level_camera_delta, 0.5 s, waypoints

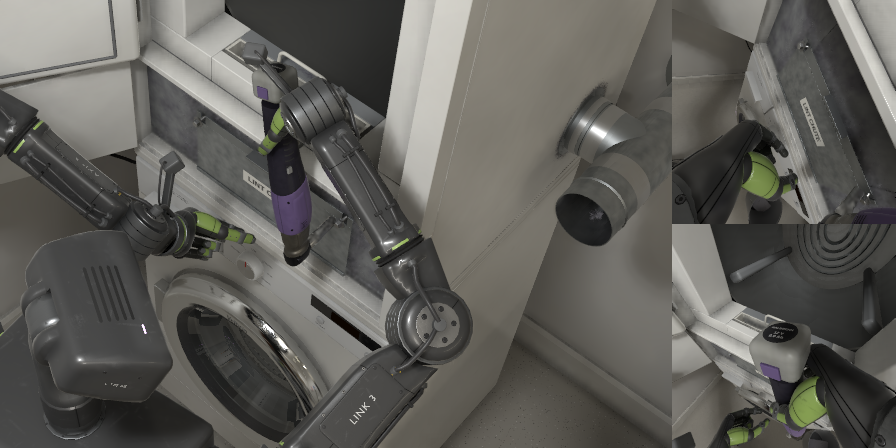R 6 1156 1060, -45 88 13, 53 15 83, 31, tips 13 20 124, 21 63 125, 5 69 126, -13 71 121, -28 88 110. L -39 1363 1044, 89 44 12, 39 -60 -70, 14, tips 15 -26 125, 16 -68 126, 7 -43 74, -10 -40 66, -22 -39 60. Base. Camera 1583, 6 78 62, 100 -8 0

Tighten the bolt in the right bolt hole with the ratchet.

R503498499499500498485t498534488i500495499m500482492r501492498l500501500 L501500500t500501500i500500500m500500500r500499499l500500500 B500500500
